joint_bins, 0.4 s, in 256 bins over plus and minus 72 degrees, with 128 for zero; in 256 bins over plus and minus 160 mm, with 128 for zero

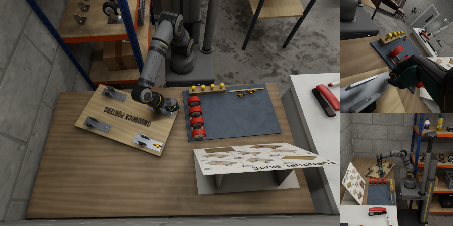R joints 26 21 3 93 30 89 -129, 418 -67 64, 1 1 -100, -16 99 0, 6, tips 13 28 104, 20 44 105, 5 50 105. Torso joints 409. Base. Camera 842 -33 890, -44 -4 -90, 1 100 -5

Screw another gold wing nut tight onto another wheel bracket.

130 134 128 126 130 132 126 0 128 128 128 128 128 128 128 128 128 128 128 128 128
